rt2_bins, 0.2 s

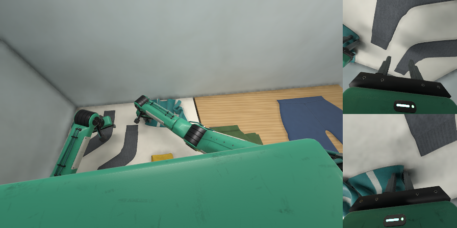R 579 93 815, -1 0 -100, 36 93 0, 21. L 495 307 934, 26 -2 -97, -22 97 -7, 50. Base. Camera 122 -7 1610, 52 -8 -85, -14 -99 0

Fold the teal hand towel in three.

0 127 124 128 129 128 128 217 128 128 128 128 128 128 138 128 128 128
